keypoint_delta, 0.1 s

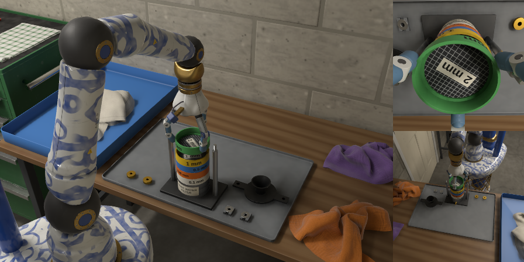R -33 715 975, 0 100 0, -52 0 86, 87, tips 0 -55 147, 44 25 146, -43 24 146. Base. Camera 912, -2 58 81, 100 3 0

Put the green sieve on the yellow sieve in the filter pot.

R499508503491500512507500487t500511499i483491498m516492497 B500500500
